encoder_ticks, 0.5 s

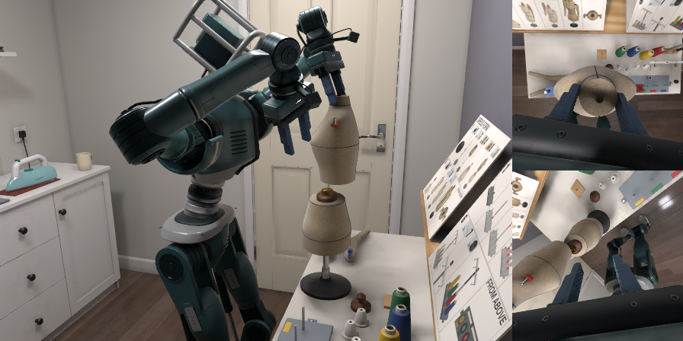R joints 126 72 -92 110 -51 96 75, 357 -261 1256, 5 42 -91, -44 -81 -39, 46. L joints 132 12 -85 89 -68 96 69, 397 -25 1327, 34 -6 -94, -19 -98 -1, 55. Torso joints 464. Base. Camera 607 -1141 1437, -36 90 -26, 93 36 -2
3484,2870,1004,3305,1470,3145,2897,46,3549,2186,1076,3062,1275,3137,2837,55,464,0,0,2048

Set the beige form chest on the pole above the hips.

3483,2869,1004,3306,1469,3144,2898,46,3558,2132,1083,3038,1281,3132,2868,40,464,0,0,2048
